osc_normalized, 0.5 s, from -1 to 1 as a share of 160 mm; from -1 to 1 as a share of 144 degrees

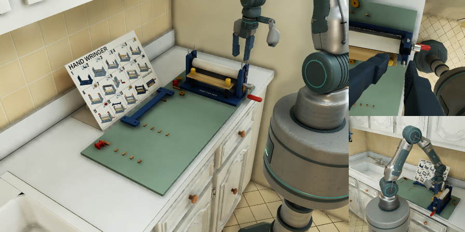R 281 -349 230, 1 -1 -100, -89 46 -1, 34. Base. Camera 290 936 852, 18 -78 -60, -98 -22 -2

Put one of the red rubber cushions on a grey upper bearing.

[0.534, 0.466, -0.099, 0.001, 0.001, -0.104, 0.24, 0.000, 0.000, 0.000]
